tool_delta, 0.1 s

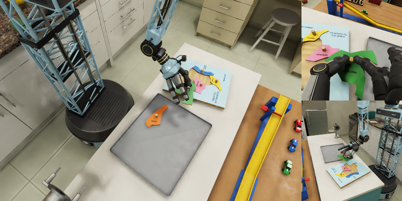R 192 794 591, 67 62 -40, -41 -15 -90, 8, tips 0 -18 176, 30 99 175, 0 14 178, -30 98 175. Camera 1698, 0 85 53, 100 0 0

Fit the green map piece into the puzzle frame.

R496445489506501495492t500510496i500499500m500483493r500499500
